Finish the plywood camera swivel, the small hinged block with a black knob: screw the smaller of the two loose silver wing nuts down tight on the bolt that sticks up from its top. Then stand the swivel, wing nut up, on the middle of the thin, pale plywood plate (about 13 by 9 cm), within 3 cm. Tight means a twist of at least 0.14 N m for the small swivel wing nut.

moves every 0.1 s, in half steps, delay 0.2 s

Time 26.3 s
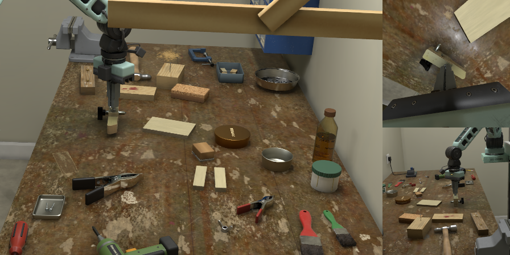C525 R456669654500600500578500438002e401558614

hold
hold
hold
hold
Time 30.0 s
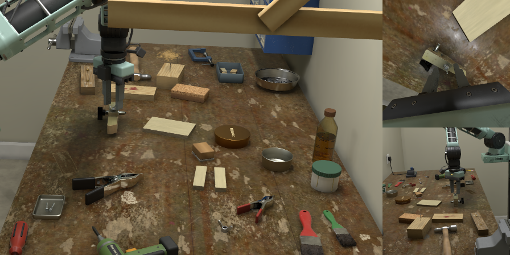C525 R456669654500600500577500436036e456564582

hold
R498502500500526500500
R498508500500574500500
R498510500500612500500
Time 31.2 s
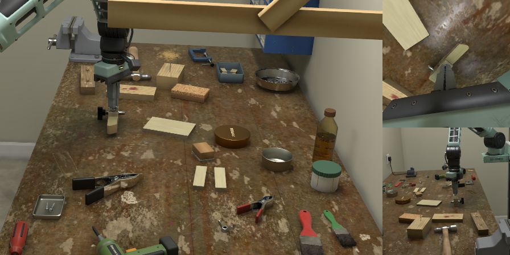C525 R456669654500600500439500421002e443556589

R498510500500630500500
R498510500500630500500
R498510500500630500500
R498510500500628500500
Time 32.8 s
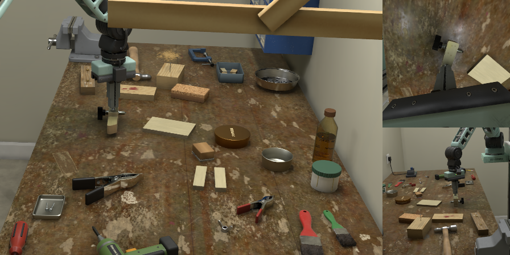C525 R456669654500600500589500545002e411554608

R498506500500630500500
R498504500500600500500
R498504500500554498500
hold
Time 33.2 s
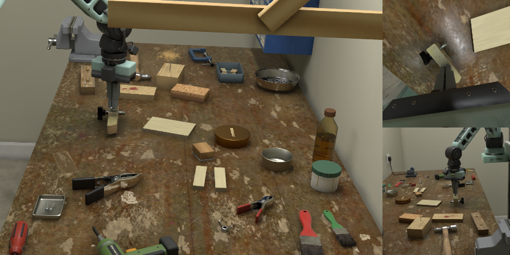C525 R456669654500600500595501468002e403557613

hold
hold
R498504500500502500534
hold
R498504500500500500500
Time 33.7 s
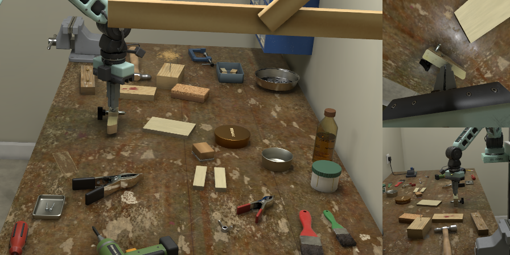C525 R456669654500600500578500438002e401558614

hold
hold
hold
hold
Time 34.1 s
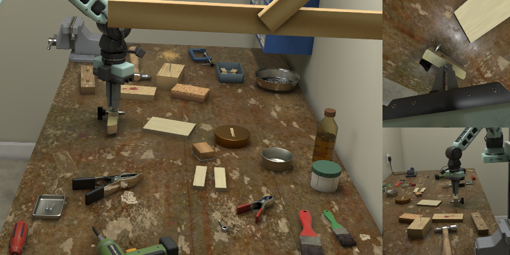C525 R456669654500600500578500438022e401558614

hold
R498496498500474500500
R498494498500426500500
R500494498500390500500
R500496500500376500500
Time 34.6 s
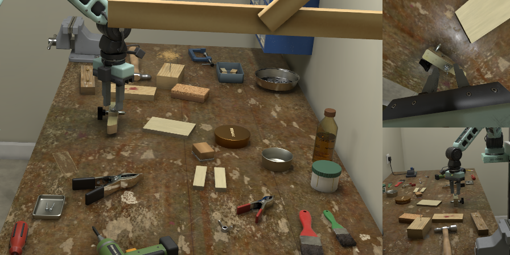C525 R455670654500600500582500443036e401558614

R500498500500372500500
R498498500500374500500
R498500500500374500500
R498500500500372500500
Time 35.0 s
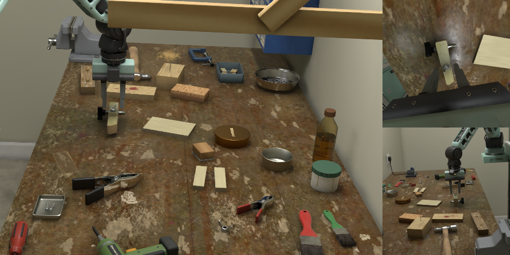C525 R456669654500600500599500510036e409554609

R500498500500374500500
R498498498500372500500
R498498498500374500500
R498498500500374500500
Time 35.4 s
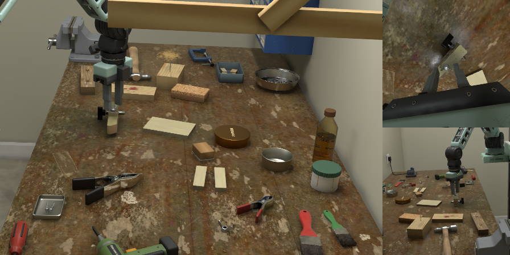C525 R456669654500600500544500590036e417552605

R500498500500374500500
R500500500500374500500
R498500498498374500500
R498500500498374500500
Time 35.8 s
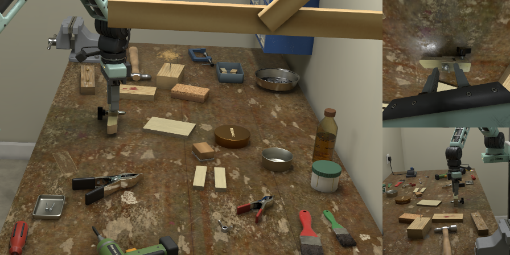C525 R456669654500600500457500590036e425551600

R498498500500374500500
R498498498500376502500
R498500498500376500500
R500500500500374500500
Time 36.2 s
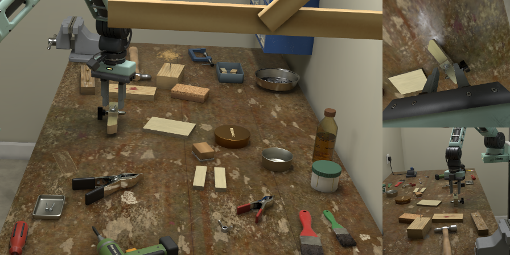C525 R456669654500600500403500522036e433552595

R498498500500372500500
R498498500500372500500
R498500500500374500500
R498500500500374500500
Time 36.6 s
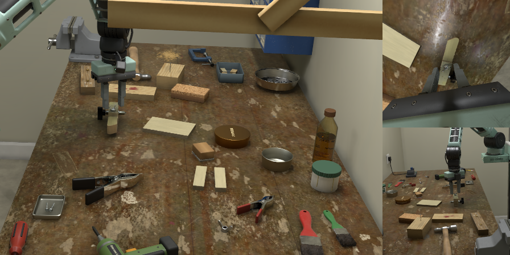C525 R456669654500600500421500438036e442555590

R498500500500374500500
R498498500500372500500
R498498498500374500500
R498498500500374500500
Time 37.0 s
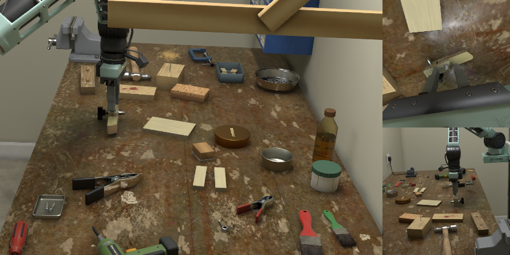C525 R456669654500600500488500401036e449559586

R498500500500400500464
R498500500500448500500
hold
hold
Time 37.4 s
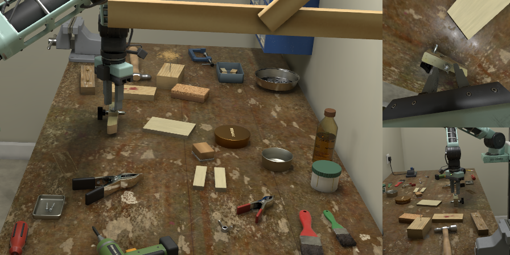C525 R456669654500600500574500433036e455564582

hold
hold
hold
hold
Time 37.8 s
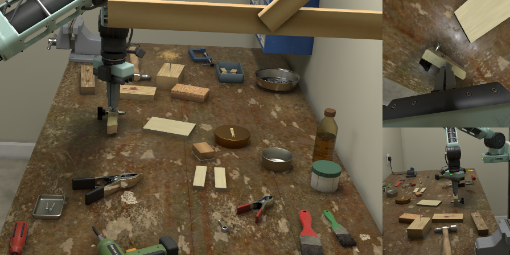C525 R456669654500600500578500438002e456564582

R498500500500528500500
R498506500500574500500
R498508500500610500500
R498508500500626500500
R498510498500628500500
